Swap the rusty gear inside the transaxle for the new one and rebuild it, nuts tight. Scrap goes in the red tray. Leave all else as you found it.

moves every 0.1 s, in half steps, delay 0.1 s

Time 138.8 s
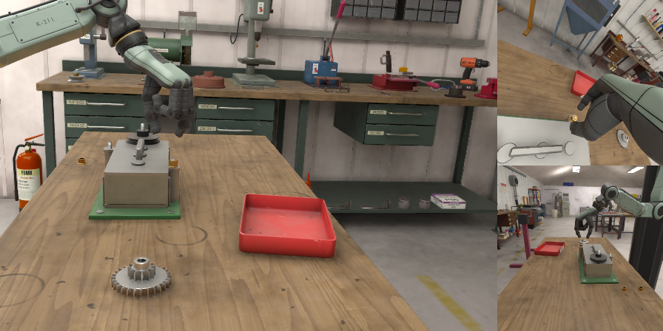C516 R465554500499600501596501471016t519531648i520582650m508552589r486549580e360518467

R513536480499516498500
R505526495499508498500
hold
R500502500
hold
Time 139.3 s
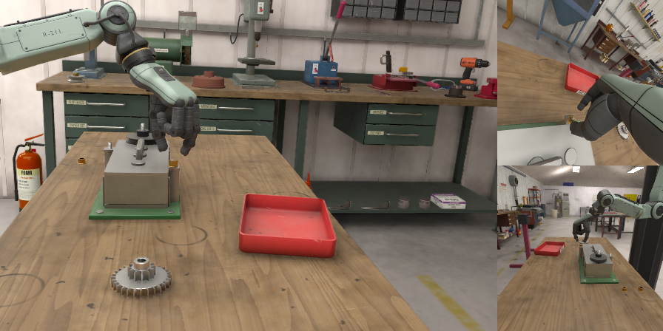C516 R467561497500600500592500460016t519531648i520582650m508552589r486549580e362518467

hold
R500506500500502500500
R500514500
R500520500
R498524501
R498522501
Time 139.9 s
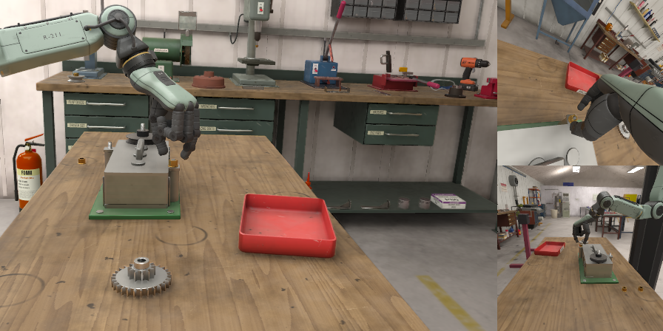C516 R468563497500600500591500460016t519531648i520582650m508552589r486549580e362518467

R500516500
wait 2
R500500500
hold
Rt500501500i500499500
R500500500500498500500t500504500i500496500
R500500500500496500500
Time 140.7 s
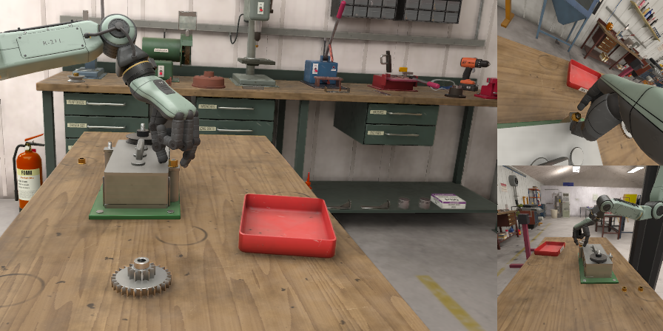C516 R467567497500600500591500460016t519531648i520581650m508552589r486549580e361518467

R500498500500494500500t500504500i501495500
Rt500503500i501495500
R500500500500494500500t500503500i501495500
R500500500500492500500t500503500i500495500
R500500500500490500500t500503500i500496500
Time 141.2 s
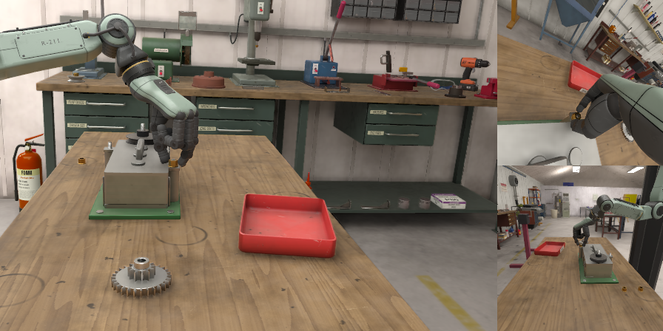C516 R468567497500600500593500464007t520537648i521574650m508552589r486549580e361518466

R500498500500486500500t499503500i500495500
R500500500500480500500t500499500i500499500
R498500501500474500500t500508498i501491497m500501498r500500499
R498500499500470500500t502516495i503484494m500500496r500500496
R499500498502468499500t502522492i504478491
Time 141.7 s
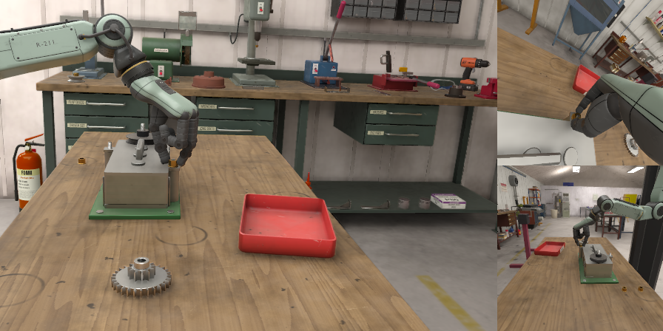C516 R468567497500600500598500480004t520539648i521571650m508552589r486549579e359518465

R500500500502468499500m500500496r500500496
R500498500500470500500t502521493i504478492m500500496r500500497
R500498500500482500500m500500496r500500497
Rm500500496r500501497
Ri502479491m500500496r500501497
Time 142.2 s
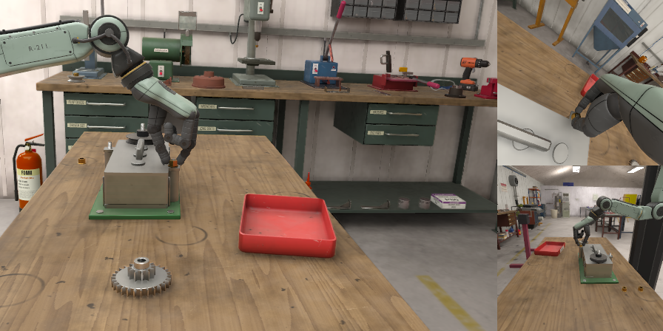C516 R468567497500600500600500506001t519540648i523569650m508552582r486549573e357519462

hold
R498500501500496500500t505520493i502480492m500500497r500501497
R499500498500484500500t505518494i502483493m500501497r500501497
R499498498500470500500t505517495i502484494
R498498499500456500500t504516495i502485494m500501498r500501498
